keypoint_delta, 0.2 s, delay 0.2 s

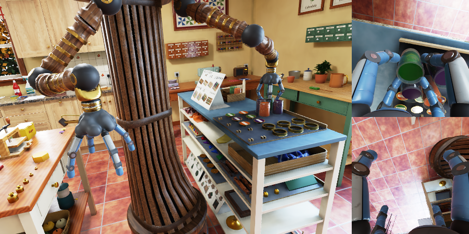R -280 350 632, 0 100 0, 73 0 68, 195, tips 0 -110 179, 109 0 179, 0 109 179, -109 0 179. L 622 406 1419, -1 100 0, 93 1 -36, 74, tips 0 47 179, 47 0 179, 0 -47 179, -48 0 179. Base. Camera 505, -3 33 94, 100 9 0

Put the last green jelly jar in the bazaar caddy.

R500500500m500500500 L500506500505499499497500503t500500500i500500500m500500500r500500500 B500500500
